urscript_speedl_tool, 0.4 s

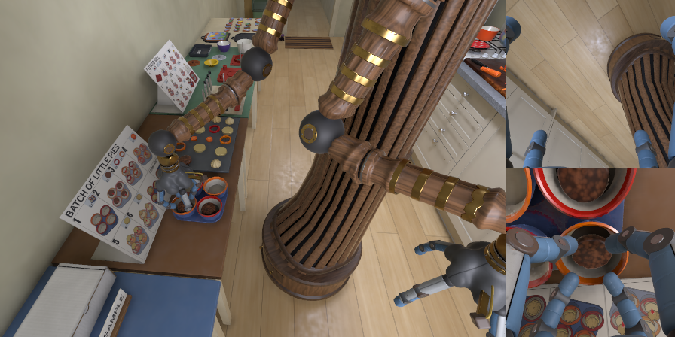R -281 775 586, 0 100 0, -82 0 -57, 52, tips 0 -35 179, 37 0 178, 0 37 178, -36 1 178. L 431 618 192, 0 100 0, -100 0 -10, 195, tips 0 110 179, 110 0 179, 0 -110 179, -110 0 179. Base. Camera 841, -1 72 70, 100 1 0

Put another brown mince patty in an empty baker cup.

speedl(in_tool([-0.062, -0.037, -0.055, 0.00, 0.00, 0.02]), a=5) # right
rq_move(163) # right
set_thumb([0.000, -0.025, 0.000]) # right
set_index([0.013, 0.000, 0.002]) # right
set_middle([0.000, 0.016, 0.000]) # right
set_ring([-0.021, -0.003, 0.003]) # right
speedl(in_tool([0.000, 0.000, 0.000, 0.00, 0.00, 0.00]), a=5) # left
rq_move(0) # left
set_thumb([0.000, 0.000, 0.000]) # left
set_index([0.000, 0.000, 0.000]) # left
set_middle([0.000, 0.000, 0.000]) # left
set_ring([0.000, 0.000, 0.000]) # left
set_base([0.000, 0.000, 0.000])
